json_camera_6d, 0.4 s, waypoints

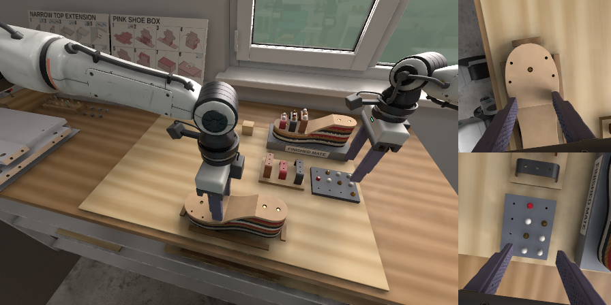R 344 38 533, 0 72 70, 25 -68 69, 73. L -18 121 460, 0 71 70, 24 -68 69, 58. Base. Camera 481, 0 -71 -70
{"right": {"position": [0.344, 0.038, 0.533], "rotation": [-0.968, -0.174, 0.180, 0.250, -0.675, 0.694], "gripper": 0.073}, "left": {"position": [-0.018, 0.121, 0.460], "rotation": [-0.970, -0.170, 0.172, 0.242, -0.679, 0.693], "gripper": 0.058}, "base": [0.000, 0.000, 0.000]}

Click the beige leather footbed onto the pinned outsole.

{"right": {"position": [0.344, 0.038, 0.533], "rotation": [-0.968, -0.174, 0.180, 0.250, -0.675, 0.694], "gripper": 0.073}, "left": {"position": [-0.018, 0.122, 0.461], "rotation": [-0.970, -0.170, 0.172, 0.242, -0.679, 0.693], "gripper": 0.040}, "base": [0.000, 0.000, 0.000]}
